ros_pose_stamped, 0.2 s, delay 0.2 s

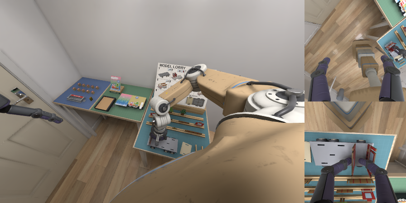R 267 -225 929, 3 2 -100, 76 64 4, 15, tips 0 -16 146, 0 16 146. L 376 162 1306, 0 0 -100, 0 -100 0, 126, tips 0 75 146, 0 -74 147. Base. Head -36 48. Camera 80 -47 1568, 54 -39 -75, -59 -81 0
right_pose: {position: {x: 0.2671, y: -0.2253, z: 0.9287}, orientation: {x: 0.422, y: 0.906, z: 0.017, w: 0.011}}
right_gripper: {position: 0.0154}
right_thumb: {thumb_x: 0.0000, thumb_y: -0.0161, thumb_z: 0.1459}
right_index: {index_x: 0.0000, index_y: 0.0160, index_z: 0.1464}
left_pose: {position: {x: 0.3762, y: 0.1619, z: 1.3060}, orientation: {x: -1.000, y: 0.000, z: 0.001, w: 0.000}}
left_gripper: {position: 0.1261}
left_thumb: {thumb_x: 0.0000, thumb_y: 0.0746, thumb_z: 0.1460}
left_index: {index_x: 0.0000, index_y: -0.0740, index_z: 0.1466}
base: {forward: 0.0000, left: 0.0000, turn_left: 0.000}
head: {pan: -0.627, tilt: 0.838}

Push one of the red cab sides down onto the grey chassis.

right_pose: {position: {x: 0.2670, y: -0.2260, z: 0.9395}, orientation: {x: 0.422, y: 0.906, z: 0.017, w: 0.011}}
right_gripper: {position: 0.0156}
right_thumb: {thumb_x: 0.0000, thumb_y: -0.0166, thumb_z: 0.1461}
right_index: {index_x: 0.0000, index_y: 0.0167, index_z: 0.1466}
left_pose: {position: {x: 0.3762, y: 0.1619, z: 1.3060}, orientation: {x: -1.000, y: 0.000, z: 0.000, w: 0.000}}
head: {pan: -0.626, tilt: 0.838}
